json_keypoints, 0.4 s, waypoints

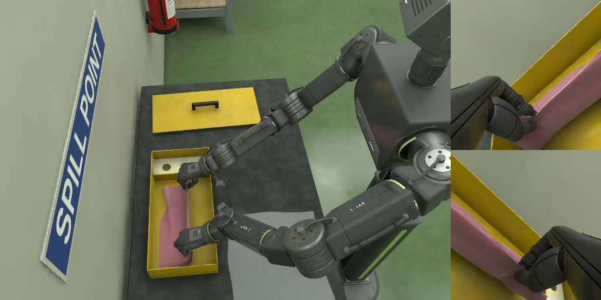R 636 -56 71, 23 0 -97, 97 2 23, 0, tips 12 29 104, 16 40 105, 3 38 105, -10 38 102, -23 39 91. L 634 151 69, 23 1 -97, -97 -1 -23, 2, tips 12 -31 104, 20 -41 105, 3 -50 104, -10 -40 103, -24 -41 92. Base. Camera 552 603 1152, -5 -60 -80, -100 7 1
{"right": {"points": [608.3, -56.4, 187.5, 626.7, -56.5, 68.5, 646.1, -56.2, 73.2], "thumb": [12.0, 28.9, 104.0], "index": [15.6, 40.2, 104.7], "middle": [3.0, 38.3, 105.3], "ring": [-10.3, 38.3, 102.4], "little": [-23.4, 39.5, 91.3]}, "left": {"points": [607.0, 150.6, 186.1, 623.5, 151.3, 66.7, 644.5, 151.5, 71.6], "thumb": [11.7, -31.1, 103.6], "index": [19.9, -40.6, 105.1], "middle": [3.4, -50.0, 104.2], "ring": [-10.3, -39.6, 102.7], "little": [-23.5, -41.2, 91.7]}, "base": [0.0, 0.0, 0.000]}

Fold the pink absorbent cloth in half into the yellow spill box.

{"right": {"points": [584.1, -57.8, 163.7, 593.6, -57.5, 43.6, 613.3, -57.2, 46.8], "thumb": [13.9, 41.7, 99.9], "index": [16.2, 31.4, 100.6], "middle": [3.8, 34.1, 103.1], "ring": [-10.3, 38.6, 102.4], "little": [-23.3, 39.5, 91.3]}, "left": {"points": [581.6, 149.7, 161.8, 589.9, 150.6, 41.7, 609.7, 150.8, 44.7], "thumb": [13.9, -42.9, 99.5], "index": [16.8, -31.1, 101.2], "middle": [3.4, -48.7, 103.7], "ring": [-10.3, -39.4, 102.6]}, "base": [-0.3, -0.5, 0.001]}
